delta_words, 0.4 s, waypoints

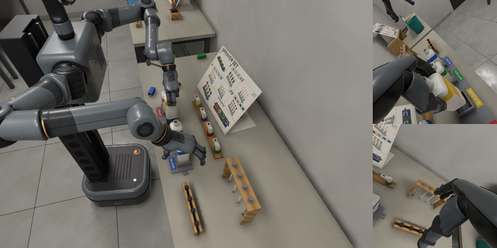R -11 636 404, -1 100 -1, 100 1 8, 96, tips 17 -13 122, 29 106 123, 6 107 125, -18 107 121. L -79 751 792, 1 100 0, -24 0 97, 49, tips 17 -11 124, 26 -77 125, 6 -77 124, -14 -43 56. Base. Camera 1720, 0 76 65, 100 0 0

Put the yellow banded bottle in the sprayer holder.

R down 1 tipright 1t500500500i500500500m500500500r500500500 L right 2 down 38 away 2 close 14t503469494i499516497m500515496r500500500 B500500500
